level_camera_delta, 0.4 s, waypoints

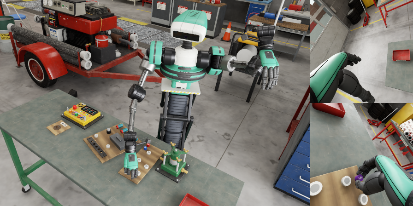R -42 1069 866, -1 100 0, 16 0 -99, 12, tips 15 35 124, 23 61 125, 6 61 125, -10 41 62, -21 39 56. L 513 461 935, 0 100 0, -7 0 100, 96, tips 15 12 123, 21 -106 124, 4 -106 125, -13 -107 122, -28 -104 102. Base. Camera 1103, 4 55 83, 100 -7 0

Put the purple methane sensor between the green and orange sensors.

R455474546500507500488t502517494i498490497m500491496r500500496l500500497 L500500500 B500500500
